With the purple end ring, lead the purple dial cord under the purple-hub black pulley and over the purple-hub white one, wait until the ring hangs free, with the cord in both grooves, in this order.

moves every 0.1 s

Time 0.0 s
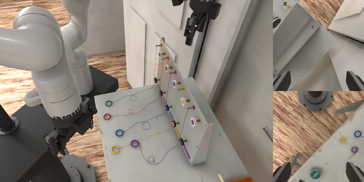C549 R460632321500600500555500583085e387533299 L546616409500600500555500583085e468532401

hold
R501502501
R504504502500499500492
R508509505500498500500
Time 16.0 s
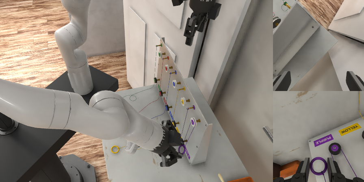C549 R530660328558580515508475597030e420556294 L546616409500600500555500583085e468532401

hold
hold
hold
R499499500
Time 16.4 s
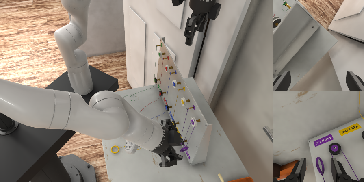C549 R530660328558580515508475597042e420556294 L546616409500600500555500583085e468532401

R496498499
R491496497
R484493495
R477490494
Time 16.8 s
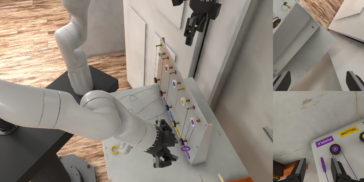C549 R525658327558580515508475597042e416552293 L546616409500600500555500583085e468532401

R471486493
R469485492
R472488492
R477490495
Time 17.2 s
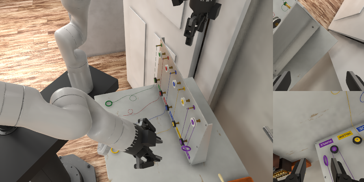C549 R512652324559580515508475597042e406543290 L547616409500600500555500583085e468532401

R484494496
R492496497
R497499498
hold
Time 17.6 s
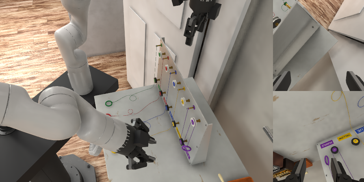C549 R508650323558580515508475597042e401540289 L546616409500600500555500583085e468532401

hold
hold
hold
hold
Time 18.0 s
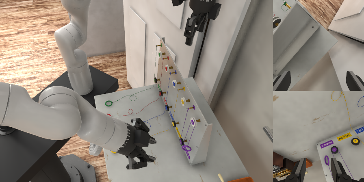C549 R508650323558580515508475597042e401540289 L546616409500600500555500583085e468532401

hold
hold
hold
hold
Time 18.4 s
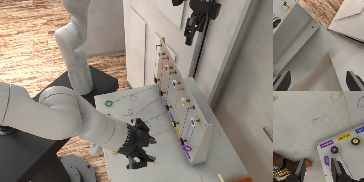C549 R508650323558580515508475597042e402540289 L546616409500600500555500583085e468532401

hold
hold
hold
hold
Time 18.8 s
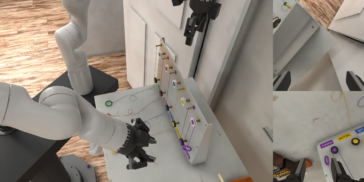C549 R508650323558580515508475597042e402540289 L546616409500600500555500583085e468532401

hold
hold
hold
hold
